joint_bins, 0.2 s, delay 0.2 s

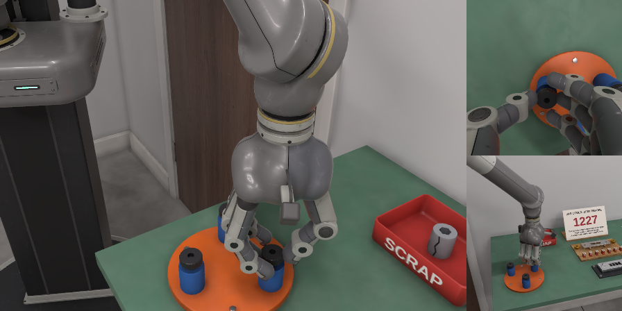R joints -62 41 -19 95 3 55 121, 449 435 875, 0 0 -100, -18 -98 0, 24, tips 0 -21 175, 30 12 176, 0 26 179, -30 14 176. Torso joints 744. Base. Camera 881 323 1315, -82 11 -56, 13 99 1

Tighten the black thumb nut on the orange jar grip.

128 128 128 128 128 128 130 16 128 128 128 128 127 128 128 126 128 128 127 128 128 128 128 128
